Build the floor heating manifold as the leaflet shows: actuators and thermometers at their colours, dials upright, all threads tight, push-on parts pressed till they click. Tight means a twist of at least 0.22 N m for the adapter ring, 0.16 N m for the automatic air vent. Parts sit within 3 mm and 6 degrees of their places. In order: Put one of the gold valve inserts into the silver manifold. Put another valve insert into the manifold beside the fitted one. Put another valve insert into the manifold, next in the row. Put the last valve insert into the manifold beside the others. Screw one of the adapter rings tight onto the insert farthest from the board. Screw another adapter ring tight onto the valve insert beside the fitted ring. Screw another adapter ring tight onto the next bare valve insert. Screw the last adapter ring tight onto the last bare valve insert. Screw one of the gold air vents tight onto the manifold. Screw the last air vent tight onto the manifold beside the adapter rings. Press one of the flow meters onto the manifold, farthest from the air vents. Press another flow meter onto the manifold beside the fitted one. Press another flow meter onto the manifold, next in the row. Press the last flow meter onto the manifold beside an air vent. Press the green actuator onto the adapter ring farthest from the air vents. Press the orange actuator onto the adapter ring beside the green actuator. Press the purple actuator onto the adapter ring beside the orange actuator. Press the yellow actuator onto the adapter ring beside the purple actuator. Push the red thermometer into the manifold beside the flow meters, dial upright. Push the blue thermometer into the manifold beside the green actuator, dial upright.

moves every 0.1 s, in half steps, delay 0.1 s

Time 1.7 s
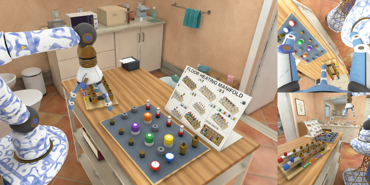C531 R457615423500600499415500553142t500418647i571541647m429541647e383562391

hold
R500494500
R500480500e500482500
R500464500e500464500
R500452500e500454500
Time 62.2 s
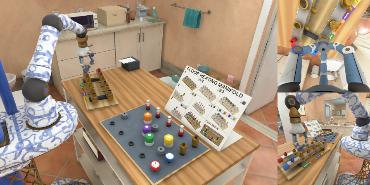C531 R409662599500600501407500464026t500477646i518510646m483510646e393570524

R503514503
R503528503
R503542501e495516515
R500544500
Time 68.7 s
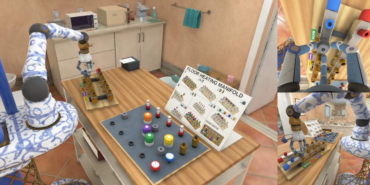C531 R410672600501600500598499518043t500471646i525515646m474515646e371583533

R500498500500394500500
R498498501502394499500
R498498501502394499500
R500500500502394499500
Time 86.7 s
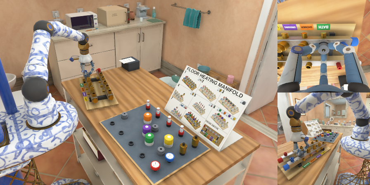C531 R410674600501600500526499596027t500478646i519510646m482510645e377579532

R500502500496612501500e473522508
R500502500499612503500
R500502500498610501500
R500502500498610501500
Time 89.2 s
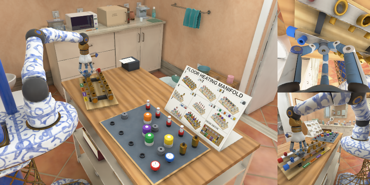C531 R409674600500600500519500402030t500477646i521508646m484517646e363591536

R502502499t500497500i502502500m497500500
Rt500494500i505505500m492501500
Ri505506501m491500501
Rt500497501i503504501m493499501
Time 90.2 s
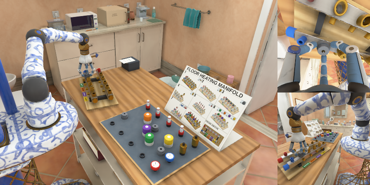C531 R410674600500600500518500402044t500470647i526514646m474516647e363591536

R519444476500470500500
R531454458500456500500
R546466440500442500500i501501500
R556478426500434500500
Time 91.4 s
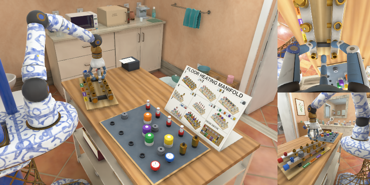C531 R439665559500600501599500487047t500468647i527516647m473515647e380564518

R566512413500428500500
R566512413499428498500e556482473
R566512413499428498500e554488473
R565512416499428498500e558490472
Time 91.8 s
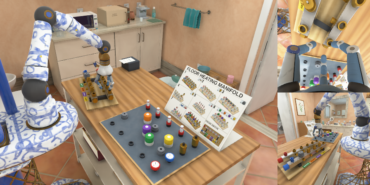C531 R451667543499600500595500533047t500468647i527516647m473515647e393558511

R567512415501428497500e561492469
R567512415501430497500e561496469
R566518413499428498500e562502471
R564524419499430498500e565508474
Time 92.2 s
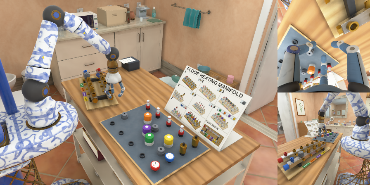C531 R467671522500600501560500580047t500468647i527516647m473515647e406557505

R556534426500436500500e564514478
R547542438499448498500
R532544460499470498500
R516540479
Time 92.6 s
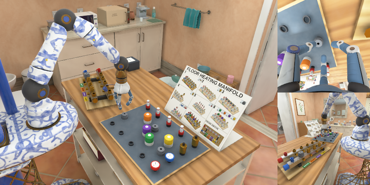C531 R479678505499600500518500598047t500468647i527516647m473515647e419559500

R505526492
hold
hold
hold
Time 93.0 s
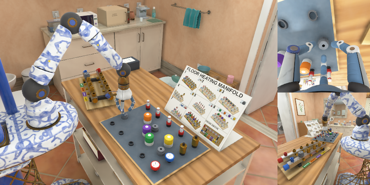C531 R481684503500600500513500599047t500468647i527516647m473515647e424562500

R500508500
R500518500
R500528500
R500530500
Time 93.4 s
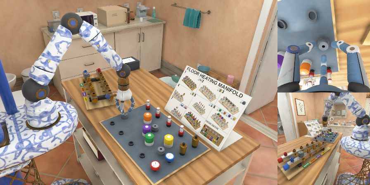C531 R481685503500600500514500599047t500468647i527516647m473515647e425563500

R500518500
R500506500502500499500
hold
Rt500503500i498499500m503498500
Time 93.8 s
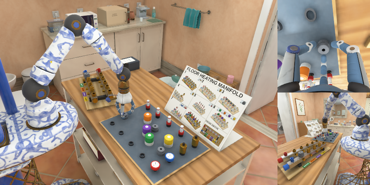C531 R481690503500600500513500599047t500468647i527516647m473515647e428565501

Rt500505500i496498500m505497500
Rt500505500
Rt500505500i496498500m505497500
Rt500505500i496497500m505497500
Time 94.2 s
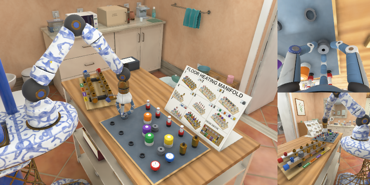C531 R481690503500600500513500599039t500473647i524514647m477513647e428565501

Rt500505500i496497500m505497500
Rt500505500i496497500m505497500
Rt500500499i496498500m500500499
Rt500502499i498499500m503498499
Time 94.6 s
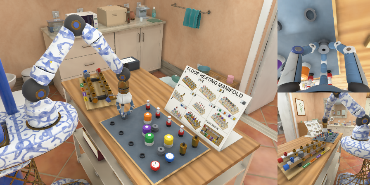C531 R481690503500600500513500599030t500477647i521512647m481511647e428565501

Rt500508497i491495496m510494495
Rt500515494i485492492m518489491
Rt500513495m516490492
Ri486492493
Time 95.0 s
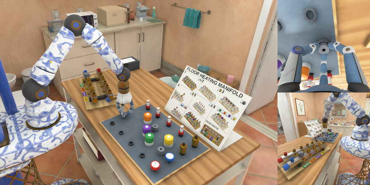C531 R481690503500600500513500599027t500479646i519511646m482511647e428565501

hold
hold
R500484500500496500500
R498466501500490500500
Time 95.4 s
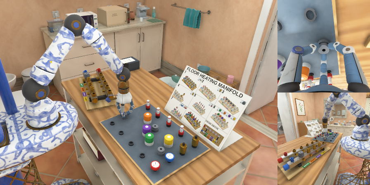C531 R481689503500600500513500599027t500479646i519511646m482511647e428565501

R492450507500480500500
R485440516500470500500
R473436531500460500500i486492493m516490492
R460436547500454500500t500514494i484491491m518489490e445468489
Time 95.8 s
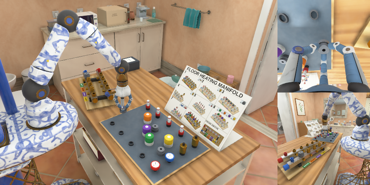C531 R479678505500600501496499600027t500479646i519511646m482511647e422559497

R448444562498448501500t500516493i482490490m520488489
R439456572498446501500i481489490m521487488
R435466578500444500500i481489490
R432474581500442500500t500514494i484491492m518489490
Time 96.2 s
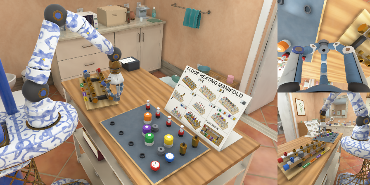C531 R467667519500600500458500591026t500479646i518511646m482510647e410553495

R429480584500442500500t500512495i486492493m516490492
R429486584500444500500t500511495i487493493m515491492
R431488583501444502500
R431488583501444502500
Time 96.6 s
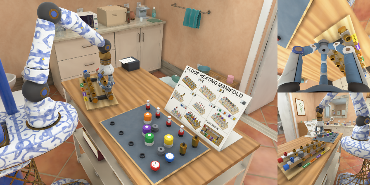C531 R453663537501600500424501566026t500479646i519511646m482511647e403551495

R429486584501442502500
R429486584503442501500t500512495i486492493m516490491e479508525
R428488582503444501500
R429488584502444499500t500514494i484491492m518489490
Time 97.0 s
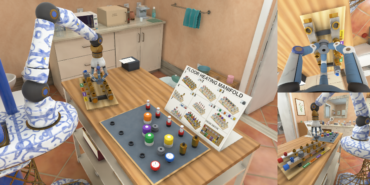C531 R438661556500600500404500528026t500479646i519511646m482511647e400552499

R429488584500442500500t500516493i482490491m520488489
R431488583501444502500t500514494i484491492m518489490
R434494580503448501500t500515493i482490491m520488489
R441502571503454501500t500516493i481489490m521487488
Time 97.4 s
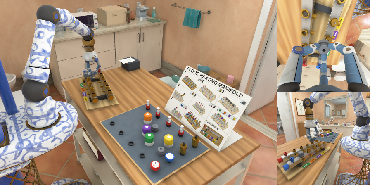C531 R425659572500600499400500491026t500479646i519511646m482511647e397556507

R454512554503472501500
R470520535
R485516516t500514494i484491492m518488490
Rt500511495i487493494m515490492
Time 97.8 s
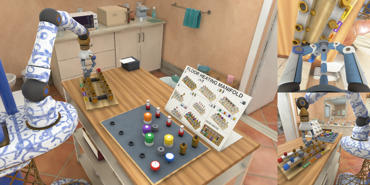C531 R415661585500600500405500470026t500479646i519510646m482511646e396561514

hold
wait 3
R502500499
hold
R502500499
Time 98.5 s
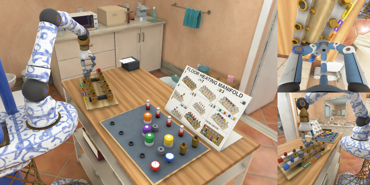C531 R415662585500600501405500470026t500479646i519511646m482510647e396561515

hold
hold
R502512499499500503500
R504524499
R504538499499500503500e502514516
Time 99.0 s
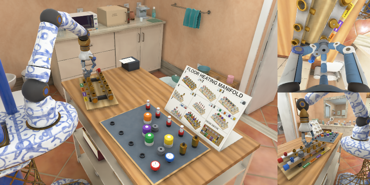C531 R415664585499600500405499470026t500479646i519511646m482510647e396562515

R501546497e501516519
R500542500e502514516
R500530500
R499516498
